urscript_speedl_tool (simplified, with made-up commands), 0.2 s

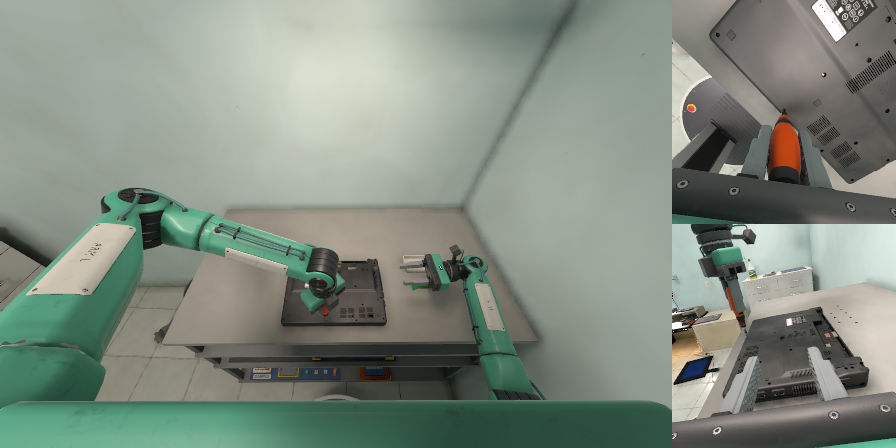R 227 641 390, -99 12 -1, -1 0 100, 50. L -33 637 276, 0 100 0, 78 0 63, 26. Base. Head 0 46. Camera 759, 0 72 69, 100 0 0

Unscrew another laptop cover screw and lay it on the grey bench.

right: speedl(in_tool([0.000, 0.000, 0.000, 0.00, 0.00, 0.00]), a=5)
right: rq_move(139)
left: speedl(in_tool([0.000, 0.000, 0.000, 0.00, 0.02, 2.21]), a=5)
left: rq_move(255)
set_base([0.000, 0.000, 0.00])
set_head([0.00, 0.00])
